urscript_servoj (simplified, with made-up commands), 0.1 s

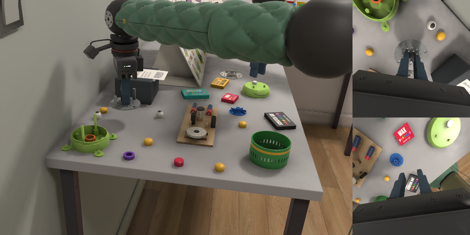R joints 91 50 -94 131 -92 87 -51, 575 -150 118, 0 0 -100, -74 -67 0, 28. L joints 90 13 -97 67 92 -83 65, 941 -49 70, 0 1 -100, 20 -98 -1, 12. Torso joints 603. Camera 863 858 474, -6 -89 -45, -100 4 4
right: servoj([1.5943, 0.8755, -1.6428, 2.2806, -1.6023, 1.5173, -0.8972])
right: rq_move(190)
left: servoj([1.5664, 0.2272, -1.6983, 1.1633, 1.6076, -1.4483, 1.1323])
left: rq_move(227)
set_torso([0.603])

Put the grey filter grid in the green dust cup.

left: servoj([1.5705, 0.2403, -1.6849, 1.1466, 1.6075, -1.4640, 0.9397])
left: rq_move(254)
